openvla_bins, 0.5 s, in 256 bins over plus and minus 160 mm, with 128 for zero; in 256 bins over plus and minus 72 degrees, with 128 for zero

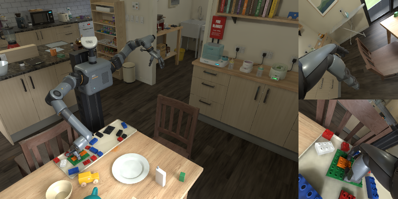R -512 404 1424, 0 85 53, -64 -41 65, 14, tips 17 24 108, 26 66 110, 6 45 63, -14 42 57. L 58 -295 1774, 1 86 52, -91 -21 36, 96, tips 17 13 122, 29 -106 123, 6 -107 125, -18 -107 121. Base. Camera 1106, 0 -85 -52

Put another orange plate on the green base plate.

128 134 131 128 128 128 0 128 128 128 128 128 128 128 128 128 128 128 128 128 128 128 128 128 128 255 128 128 128 128 128 128 128 128 128 128 128 128 128 128 128
